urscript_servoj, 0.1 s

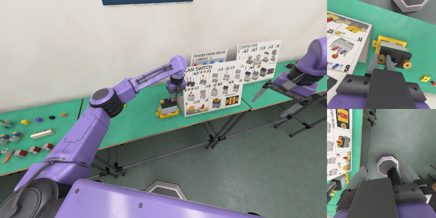R joints 148 60 46 97 76 118 -153, 480 -360 257, 0 0 -100, -64 -76 0, 94. L joints 89 8 100 59 -55 -121 -60, 595 23 122, 0 0 -100, -48 88 0, 23. Torso joints 726. Base. Camera 126 12 587, 63 10 -77, 16 -99 0
servoj([2.5848, 1.0551, 0.7972, 1.6908, 1.3237, 2.0666, -2.6649]) # right
rq_move(0) # right
servoj([1.5500, 0.1469, 1.7374, 1.0339, -0.9533, -2.1032, -1.0392]) # left
rq_move(191) # left
set_torso([0.726])
set_base([0.000, 0.000, 0.0000])

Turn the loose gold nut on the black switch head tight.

servoj([1.5003, 0.1392, 1.8191, 1.0387, -1.0047, -2.1591, -1.5164]) # left
rq_move(255) # left
set_base([0.000, 0.000, 0.0002])
